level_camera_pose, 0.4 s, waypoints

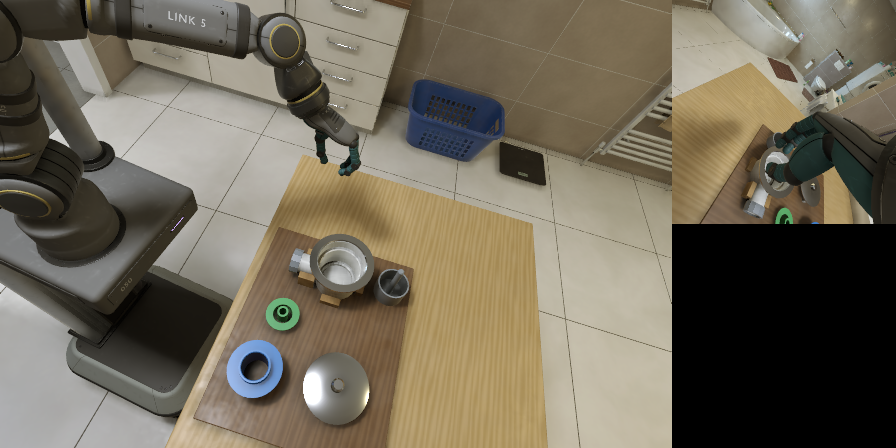R 60 455 438, -1 100 0, 93 1 -38, 23, tips 13 22 104, 18 57 105, 3 60 105. Base. Camera 698, 12 82 56, 99 -14 0
R515614359499600500593501462023t500500500i500500500m500500500 B500500500

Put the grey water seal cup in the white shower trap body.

R544631332500600500593500462027t500497500i500502500
